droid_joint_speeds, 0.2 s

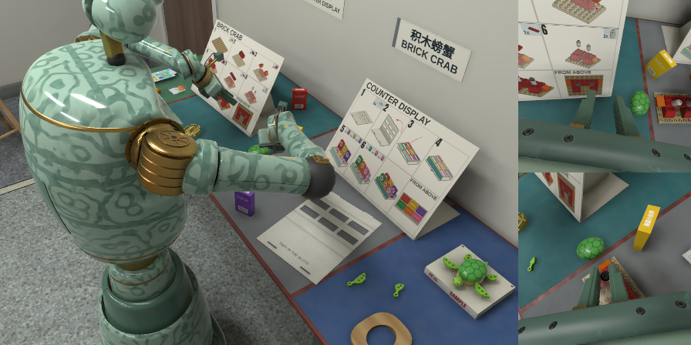R joints 77 22 -95 94 -131 47 2, 501 56 100, 26 58 -77, 91 -41 0, 15. L joints 69 73 -84 131 49 -66 -98, 477 284 157, 66 -10 -74, -17 -99 -1, 29. Torso joints 330. Base. Camera -123 -872 956, 39 64 -66, 85 -53 0

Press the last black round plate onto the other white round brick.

[-0.08, -0.05, -0.01, -0.10, -0.02, -0.06, -0.02, 1.00, 0.00, 0.00, 0.00, 0.00, 0.00, 0.00, 0.00, 0.74, 0.000, 0.000, 0.000, 0.00]
